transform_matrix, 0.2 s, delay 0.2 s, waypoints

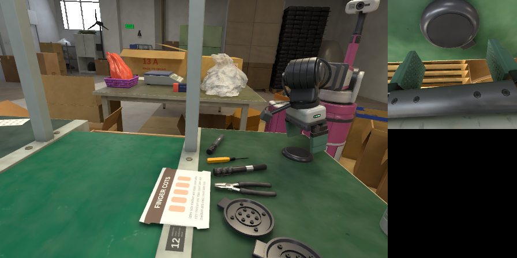R 577 -443 52, -6 27 -96, -98 -20 0, 94. Camera 1118 -732 269, -93 -4 -36, -6 100 4
matrix: 0.196 -0.979 -0.061 0.577 -0.941 -0.205 0.269 -0.443 -0.276 0.005 -0.961 0.052; gripper: 0.094

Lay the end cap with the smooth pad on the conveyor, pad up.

matrix: 0.199 -0.978 -0.065 0.576 -0.939 -0.209 0.271 -0.443 -0.279 0.007 -0.960 0.031
